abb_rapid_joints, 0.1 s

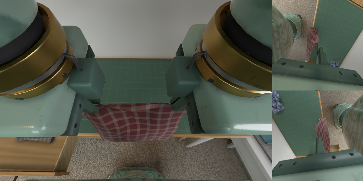R joints 144 28 -81 137 156 -104 53, 280 -80 1110, 25 1 -97, -97 1 -25, 2. L joints 151 29 -86 137 156 -98 46, 278 85 1110, 25 0 -97, 97 0 25, 8. Torso joints 253. Base. Head 0 52. Camera 178 0 1281, 62 0 -78, 0 -100 0
T_ROB_R: MoveAbsJ [144.3,27.9,-80.9,136.6,155.8,-104.2,52.8], vmax, fine, tool0;
T_ROB_R: g_MoveTo 1.9;
T_ROB_L: MoveAbsJ [150.6,28.9,-86.4,137.0,155.9,-98.1,46.4], vmax, fine, tool0;
T_ROB_L: g_MoveTo 8.1;
Set_torso [253.2];
Set_base [0.0,0.0,0.0];
Set_head [0.1,51.6];

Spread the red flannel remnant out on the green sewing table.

T_ROB_R: MoveAbsJ [139.8,27.2,-82.4,139.1,152.6,-100.9,53.0], vmax, fine, tool0;
T_ROB_R: g_MoveTo 1.8;
T_ROB_L: MoveAbsJ [146.0,28.3,-88.0,139.4,153.0,-94.7,46.9], vmax, fine, tool0;
T_ROB_L: g_MoveTo 7.7;
Set_base [0.0,-0.1,0.0];
Set_head [0.1,51.7];
